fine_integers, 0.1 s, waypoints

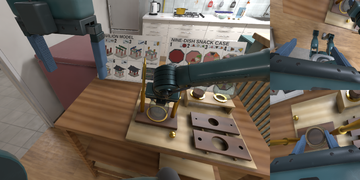R 495 1 134, 54 -1 -84, 0 -100 1, 57. L 297 190 366, 0 0 -100, 0 -100 0, 110. Base. Camera 112 20 491, 75 18 -64, 23 -97 0
49471,52,13429,30073,-26,8729,5703,29706,18982,36602,31413,0,10,11000,0,0,0

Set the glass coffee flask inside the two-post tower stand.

49647,420,12598,30074,-21,8731,5116,29706,18987,36595,31416,0,10,11000,1,30,-1
